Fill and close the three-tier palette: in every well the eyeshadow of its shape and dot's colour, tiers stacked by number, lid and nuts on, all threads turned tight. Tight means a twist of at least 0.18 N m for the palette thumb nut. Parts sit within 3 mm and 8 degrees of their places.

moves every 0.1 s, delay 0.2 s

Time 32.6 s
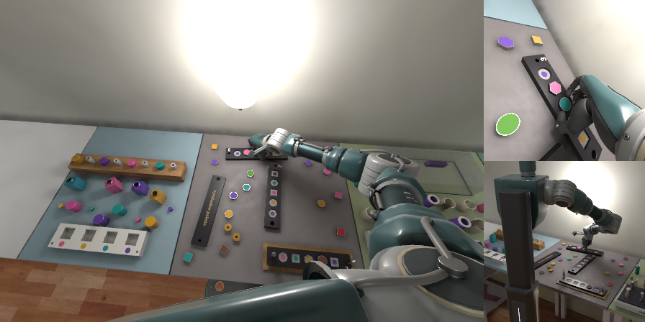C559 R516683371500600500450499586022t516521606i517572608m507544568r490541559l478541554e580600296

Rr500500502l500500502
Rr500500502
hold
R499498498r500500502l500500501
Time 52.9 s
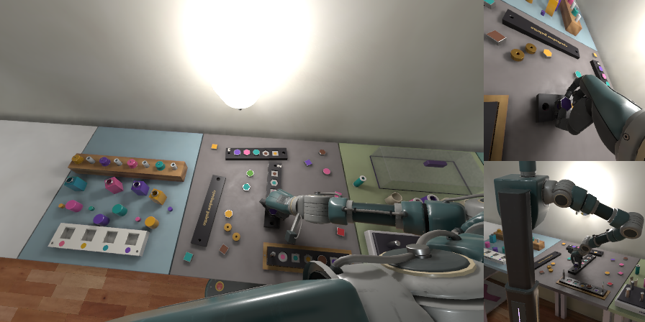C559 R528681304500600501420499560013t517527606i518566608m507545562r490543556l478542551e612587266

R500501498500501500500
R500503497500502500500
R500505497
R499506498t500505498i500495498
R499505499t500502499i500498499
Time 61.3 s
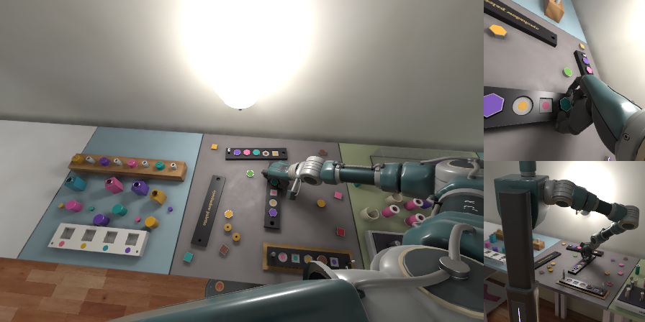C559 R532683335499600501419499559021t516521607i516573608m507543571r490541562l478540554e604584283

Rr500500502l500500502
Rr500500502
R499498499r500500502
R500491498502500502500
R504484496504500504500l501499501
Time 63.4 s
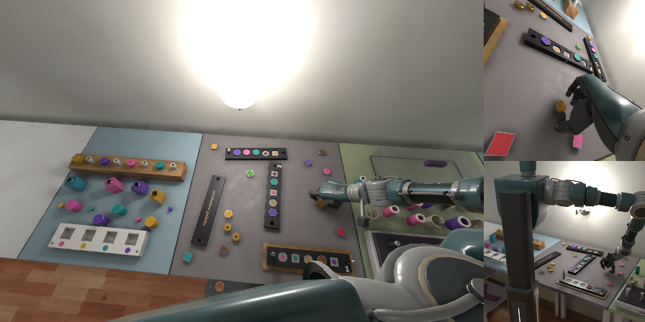C559 R575682313499600501413499549022t516521607i516573608m507543574r490540566l479539560e618563269

hold
R499502500
R499505501
R499509501
R500512500t500503500i500497500
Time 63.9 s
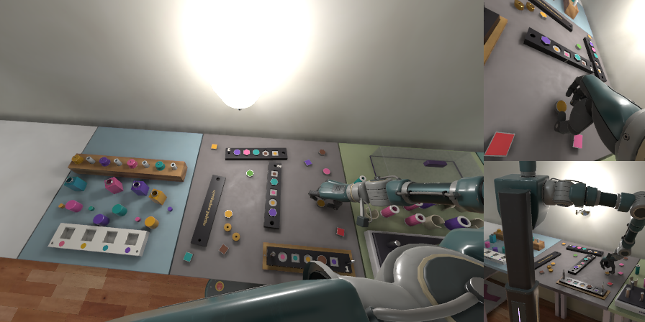C559 R575683314499600501413499549022t516521607i516573608m507543574r490540566l479539560e617564270

R499511499t501509500i501491500
R499507499i501495500
R499503499t500502499i500498499m500500499r500500499l500500499
R500501499t500502498i500497497m500500497r500500497l500500497
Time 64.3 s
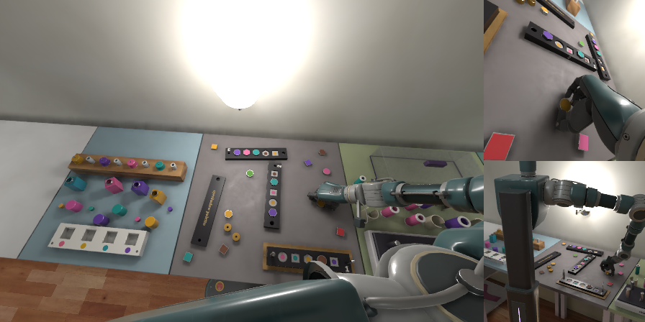C559 R575688314499600501413499549013t517527607i517567608m507543574r490540566l479539560e616568272

Rt500503498i501495497l501500497
Rm500500497r500500497
Rt501505499i501494499m500500497r500500497l501501497
Ri501495499m500500497
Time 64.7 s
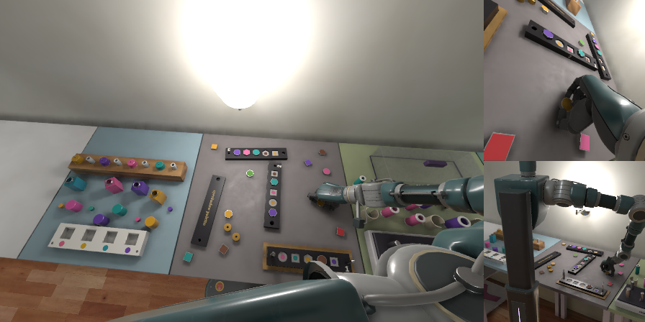C559 R575688314499600501413499549013t517527606i517567607m507543571r490540563l479539557e616568272

R499498499t500502500i500498500m500500497r500500497
R499493499m500500497r500501498l500501498
R498486499
R494476499t500503499i500497499m500501499
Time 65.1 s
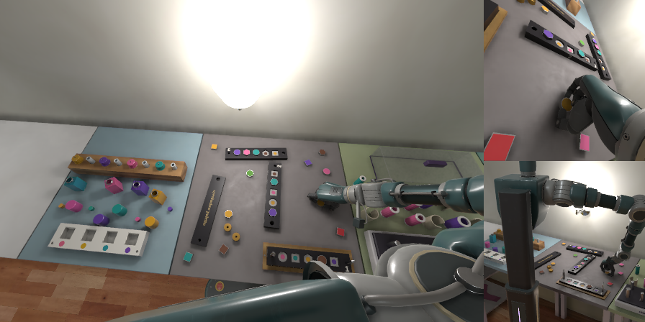C559 R575687314499600501413499549013t517527606i517567608m507543568r490540560l479540554e616567271

R485469499500499500500
R470472500500497500500
R457481500500497500500
R450491500500497500500
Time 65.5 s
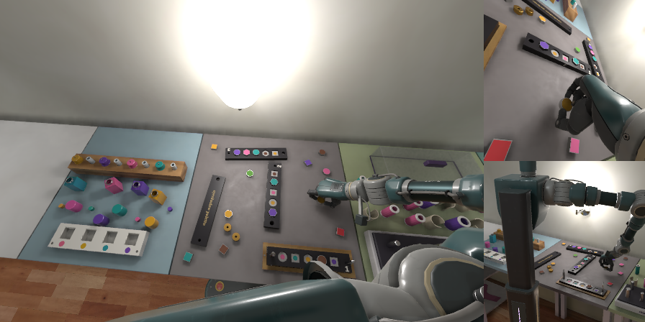C559 R569677314499600501412499547014t517527606i517567608m507544567r490541559l479541553e618560270

R447496499500497500500
R447499499500496500500
R448500499500497500500
R450503499500497500500
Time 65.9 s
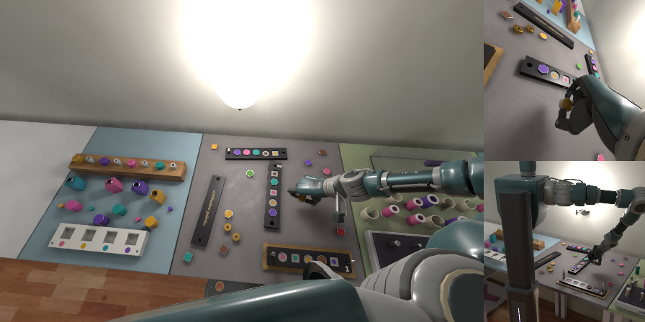C559 R548675314499600501410499543014t517527606i517567608m507544567r490541559l479541553e612561281

R453506498500497500500
R466510498500497500500
R481512499
R494511499r499501500
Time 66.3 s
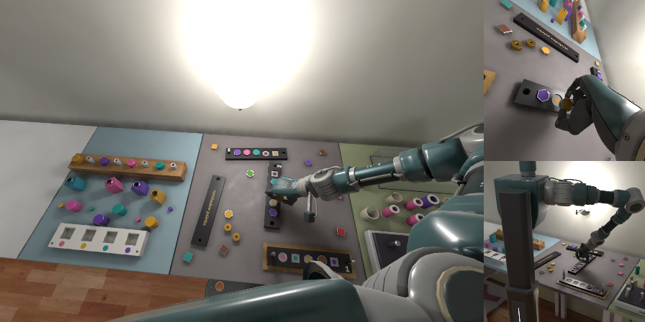C559 R532677313500600500408500540014t517527606i517567608m507544567r490541559l479541553e605565291

R499506499
R499502499m500500499
R499500499501499500500
R499500499
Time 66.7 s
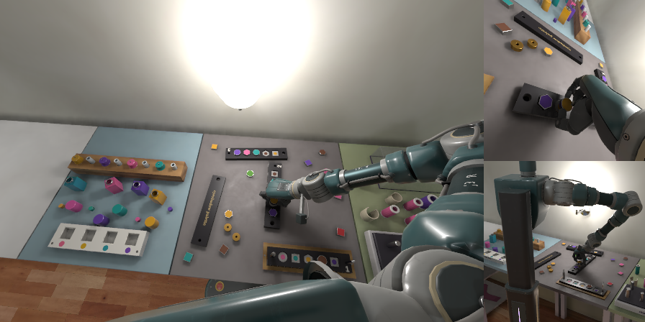C559 R529680314499600500408499539014t517527606i517567608m507544566r490542559l479541553e602570293

hold
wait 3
R500501498
R500503497
R500505498
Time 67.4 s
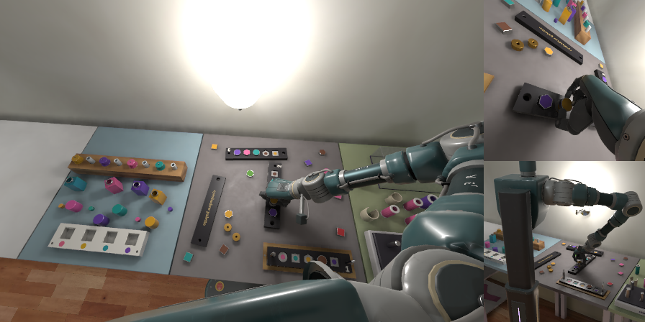C559 R529681314499600501408499538014t517527606i517567608m507544566r490542559l479541553e602570293

R499506499
R499506499t500501500i500499500
R499504499t500499500i500501500
Rt500498500i500502500
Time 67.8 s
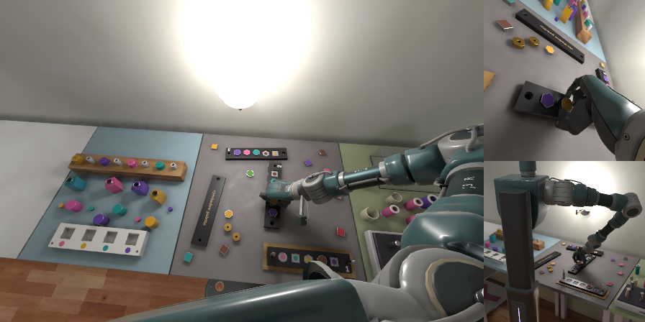C559 R529683313500600501408499538014t517527606i517567608m507544566r490542559l479541553e602572292

Rt500497500i500502500
Rt500496500i500503500m500500501r500500501l500500501
Rt499496500i499504500m500499504r500499503l500499502
Rm500500506r500498503l501498503
